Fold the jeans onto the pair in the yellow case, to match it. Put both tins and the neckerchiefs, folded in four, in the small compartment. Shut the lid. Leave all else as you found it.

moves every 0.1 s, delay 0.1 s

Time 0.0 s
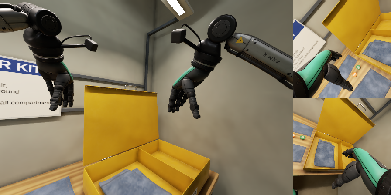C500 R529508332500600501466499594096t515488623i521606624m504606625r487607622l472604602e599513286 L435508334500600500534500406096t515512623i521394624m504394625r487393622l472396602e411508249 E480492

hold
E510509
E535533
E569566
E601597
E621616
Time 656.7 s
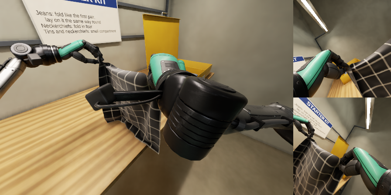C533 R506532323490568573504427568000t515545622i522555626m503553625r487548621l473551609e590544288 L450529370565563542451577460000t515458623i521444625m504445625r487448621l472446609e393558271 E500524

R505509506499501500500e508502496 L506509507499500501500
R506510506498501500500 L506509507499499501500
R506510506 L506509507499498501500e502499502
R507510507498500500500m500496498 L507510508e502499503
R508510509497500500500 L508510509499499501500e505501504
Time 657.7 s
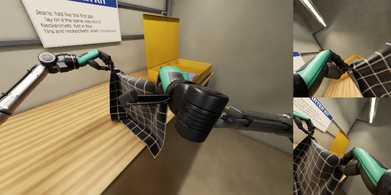C533 R514542332492573567506433574000t515545622i522555626m504553624r487548621l473550609e598548282 L458539380562566542451574455000t515458623i521444625m504445625r487448621l472446609e399559276 E500524

R509506509 L509505509500499501500
R509505509499500500500 L509504509500498501500
R509505510498500500500 L508504510499498500500
R508505510 L508505510
R509504510499500501500 L509505510499499500500
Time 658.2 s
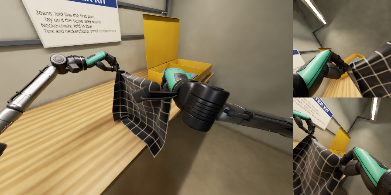C533 R518545337491575565506435576000t515545622i522555626m504553624r487548621l473550609e603550279 L463542385561567542451574453000t515458623i521444625m504445625r487448621l472446609e404559280 E500524

R509503510499500501500 L509504510499498501500
R509503510498500501500e506497494 L509503509
R509503510 L509502509499498500500
R509502510499500500500 L509502510
R510501510499501500500 L509501511499498500500
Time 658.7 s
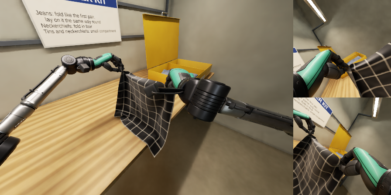C533 R523547343490577563507437578000t515545622i522555626m504553624r487548621l473550609e607549275 L467544391559568543452572450000t515458623i521444625m504445625r487448621l472446609e409557284 E500524

R509501510498501501500 L509501510
R505501506 L505500506
R502500502
R500499499
hold
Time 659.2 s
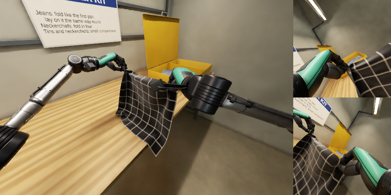C533 R526547346490578562508439579000t515545622i522555626m504553624r487548621l473550609e608549274 L470544394559569543453572449000t515458623i521444625m504445625r487448621l472446609e412556286 E500524

L500500499
hold
hold
hold
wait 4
R499498499 L499494499
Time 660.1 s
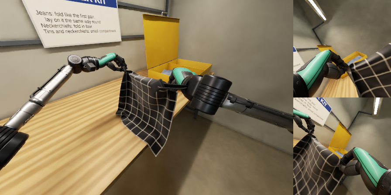C533 R526547345490578562508439579000t515545622i522555626m504553624r487548621l473550609e608549274 L470544394559569543453572449000t515458623i521444625m504445625r487448621l472446609e411557286 E500524

R499496498501500500500 L498488497501500499500
R499494498 L498484496
R499494498501500499500 L498485496501500499500
R498495498 L498485496501500499500
R498495498501500500500 L498485496501500499500
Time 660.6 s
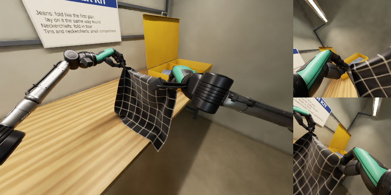C533 R525545345491577563508438578000t515545622i522555626m504553624r487548621l473550609e607549275 L469537392560567544454574450000t515458623i521444625m504445625r487448621l472446609e410555285 E500524

R499494498 L498485496501500499500
R499494498 L498485496502500499500e495494498
R499495498501500500500 L498485496
R499495498 L498485496501500499500
R499495498501500500500 L498486496501500498500
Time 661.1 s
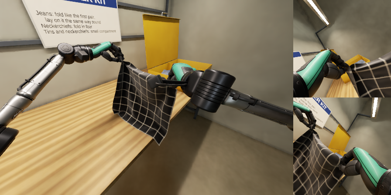C533 R524543344491576564508436577000t515545622i522555626m504553624r487548621l473550609e607548276 L468529390561565546455575452000t515458623i521444625m504445625r487448621l472446609e408552285 E500524

R498495498 L498486497
L499491498
hold
hold
hold
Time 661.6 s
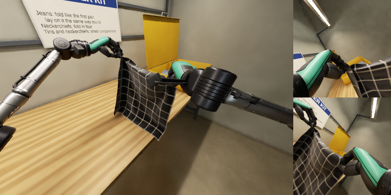C533 R524541343491576565508436576000t515545622i522555626m504553624r487548621l473550609e606548276 L467526389562564546456576452000t515458623i521444625m504445625r487448621l472446609e408551285 E500524

hold
R500499500
hold
hold
hold
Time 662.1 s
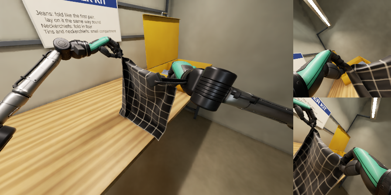C533 R524541344491576565508436576000t515545622i522555626m504553624r487548621l473550609e606548276 L467526389562564546456576452000t515458623i521444625m504445625r487448621l472446609e408551285 E500524

hold
hold
hold
hold
hold
